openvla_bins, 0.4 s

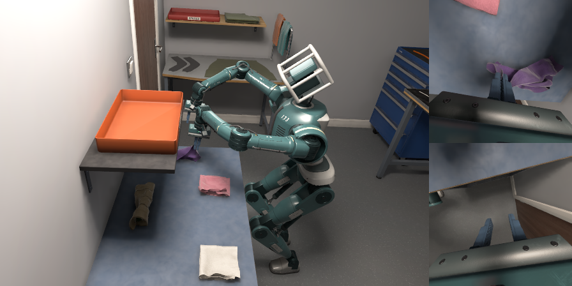R -133 -124 1808, -24 81 53, -97 -19 -14, 35. L -95 21 1631, -20 83 51, -98 -15 -12, 3. Base. Camera 1028, 6 -83 -56

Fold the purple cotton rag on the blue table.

131 127 127 123 129 128 82 132 125 125 129 128 129 14 128 128 128
